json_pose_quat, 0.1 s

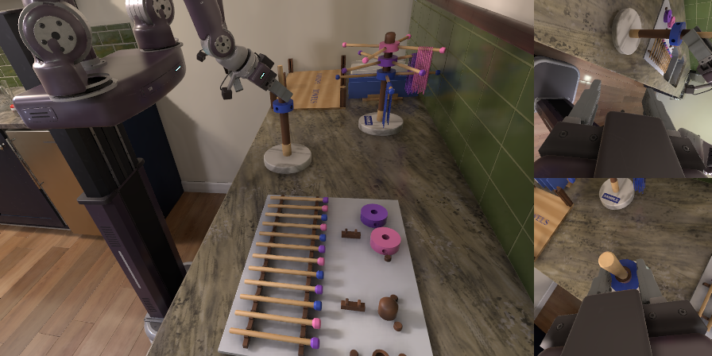R 435 70 224, 57 41 -71, 57 -82 -3, 41. L 257 266 203, 37 -67 -64, 12 -65 75, 66. Base. Camera 537 -739 508, -18 80 -57, 98 14 -11
{"right": {"position": [0.435, 0.070, 0.224], "rotation": [0.125, -0.885, -0.269, -0.359], "gripper": 0.041}, "left": {"position": [0.257, 0.266, 0.203], "rotation": [0.394, 0.897, 0.132, 0.151], "gripper": 0.066}, "base": [0.000, 0.000, 0.000]}

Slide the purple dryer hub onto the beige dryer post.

{"right": {"position": [0.431, 0.068, 0.225], "rotation": [0.124, -0.885, -0.268, -0.359]}}
